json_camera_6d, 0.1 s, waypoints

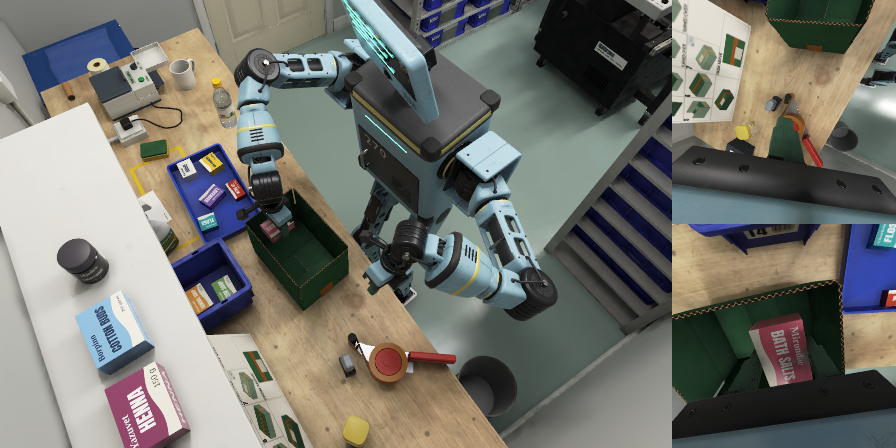R -168 4 1371, 2 48 88, -65 -66 38, 56. L 91 158 1157, -30 58 75, 74 -36 57, 0. Base. Camera 1398, -2 -49 -87
{"right": {"position": [-0.168, 0.004, 1.371], "rotation": [-0.762, 0.577, -0.295, -0.648, -0.663, 0.376], "gripper": 0.056}, "left": {"position": [0.091, 0.158, 1.157], "rotation": [-0.605, -0.728, 0.321, 0.736, -0.359, 0.573], "gripper": 0.000}, "base": [0.000, 0.000, 0.000]}

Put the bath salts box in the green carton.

{"right": {"position": [-0.165, 0.054, 1.455], "rotation": [-0.762, 0.576, -0.297, -0.647, -0.662, 0.378], "gripper": 0.044}, "left": {"position": [0.091, 0.158, 1.156], "rotation": [-0.610, -0.728, 0.312, 0.734, -0.372, 0.568], "gripper": 0.000}, "base": [0.000, 0.000, 0.000]}
